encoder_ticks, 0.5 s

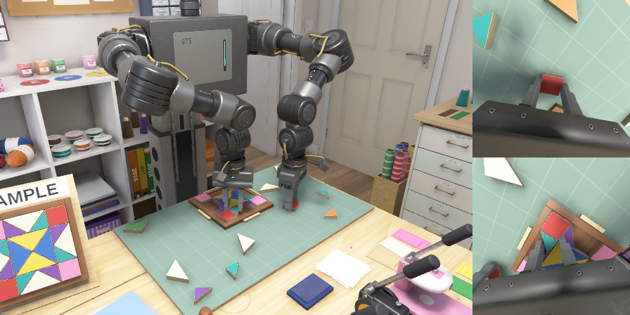R joints 88 13 -113 107 -67 -9 43, 442 -103 41, 0 0 -100, -66 -76 0, 30. L joints 92 2 -124 88 -56 4 21, 509 62 29, 0 0 -100, 44 -90 0, 38. Torso joints 759. Base. Camera 1165 -604 604, -74 52 -42, 58 82 0
3048,2199,759,3262,1280,1948,2539,30,3098,2076,634,3045,1412,2089,2292,38,759,0,0,2048

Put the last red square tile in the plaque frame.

3071,2218,769,3262,1272,1974,2520,37,3143,2079,651,3104,1396,2101,2328,32,756,0,0,2048
